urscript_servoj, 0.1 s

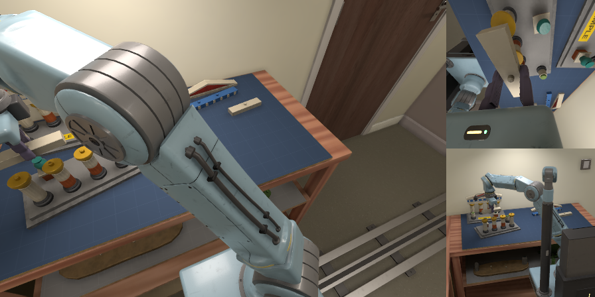R joints -49 29 -4 66 -30 103 91, 437 410 185, 0 0 -100, 97 23 0, 29. Torso joints 381. Base. Camera 12 155 505, 61 -25 -75, -39 -92 0
servoj([-0.8603, 0.5088, -0.0611, 1.1512, -0.5264, 1.7908, 1.5895])
rq_move(152)
set_torso([0.381])
set_base([0.000, 0.000, 0.0000])

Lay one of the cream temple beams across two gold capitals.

servoj([-0.8859, 0.5323, -0.0553, 1.1684, -0.4983, 1.7311, 1.6457])
rq_move(198)
